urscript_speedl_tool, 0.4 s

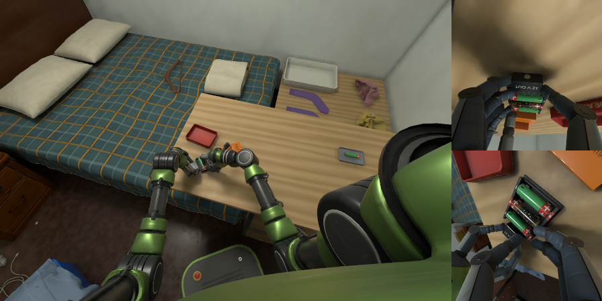R -82 817 431, -48 86 18, 79 51 -33, 15, tips 0 -15 145, 12 19 148, -12 14 147. L -153 840 436, 39 91 13, -41 4 91, 41, tips 0 30 143, 12 -31 146, -12 -26 144. Base. Camera 1647, 0 85 53, 100 0 0

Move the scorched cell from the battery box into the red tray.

speedl(in_tool([0.001, 0.000, 0.001, 0.00, 0.00, 0.00]), a=5) # right
rq_move(236) # right
set_thumb([0.000, 0.000, 0.000]) # right
set_index([0.000, 0.034, 0.016]) # right
set_middle([0.000, 0.000, 0.000]) # right
speedl(in_tool([0.000, 0.002, 0.001, 0.00, 0.00, 0.00]), a=5) # left
rq_move(203) # left
set_thumb([0.000, 0.000, 0.000]) # left
set_index([0.000, 0.000, 0.000]) # left
set_middle([0.000, 0.000, 0.000]) # left
set_base([0.000, 0.000, 0.000])
